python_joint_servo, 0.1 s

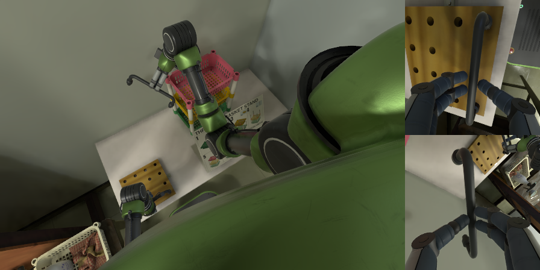R joints 0 21 117 7 -106 -124, 572 -120 476, 4 61 -79, -77 53 37, 7, tips 0 -13 145, 12 11 146, -12 10 146. L joints -20 -22 100 8 -100 19, 280 147 82, 27 0 -96, -96 0 -27, 15, tips 0 17 145, 12 -16 146, -12 -14 146. Torso joints 766. Base. Camera 84 -31 1029, 35 -22 -91, -52 -85 0
right.servo_j([-0.007, 0.363, 2.044, 0.127, -1.846, -2.170])
right.gripper.move(0.007)
right.move_thumb(0.000, -0.013, 0.145)
right.move_index(0.012, 0.011, 0.146)
right.move_middle(-0.012, 0.010, 0.146)
left.servo_j([-0.345, -0.390, 1.744, 0.139, -1.749, 0.340])
left.gripper.move(0.015)
left.move_thumb(0.000, 0.017, 0.145)
left.move_index(0.012, -0.016, 0.146)
left.move_middle(-0.012, -0.014, 0.146)
torso.move(0.766)
base.move(0.000, 0.000, 0.000)

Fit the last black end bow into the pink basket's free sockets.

right.servo_j([0.103, 0.440, 2.014, 0.133, -1.881, -2.209])
right.gripper.move(0.000)
right.move_thumb(0.000, -0.010, 0.143)
right.move_index(0.012, 0.009, 0.145)
right.move_middle(-0.012, 0.005, 0.144)
left.servo_j([-0.347, -0.392, 1.749, 0.140, -1.753, 0.342])
left.gripper.move(0.007)
left.move_thumb(0.000, 0.013, 0.145)
left.move_index(0.012, -0.012, 0.146)
left.move_middle(-0.012, -0.010, 0.146)
